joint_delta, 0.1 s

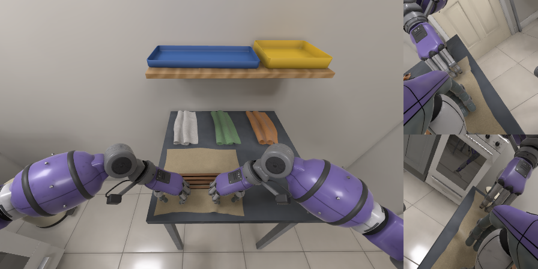R joints 56 43 -47 113 73 -69 -43, 386 -79 25, 0 0 -100, 0 100 0, 34, tips 15 22 124, 21 71 125, 4 72 125, -13 72 122. L joints 70 52 -67 113 82 -56 -41, 386 92 25, 0 0 -100, -1 100 0, 35, tips 15 -22 124, 21 -72 125, 4 -72 125, -13 -72 121. Torso joints 404. Base. Head 0 45. Camera 177 0 527, 71 0 -70, 0 -100 0

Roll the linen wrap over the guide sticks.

R499499499497499502498501t500500500i500500500m500500500r500500500 L498499499497499501498500t500500500i500501500m500500500r500500500
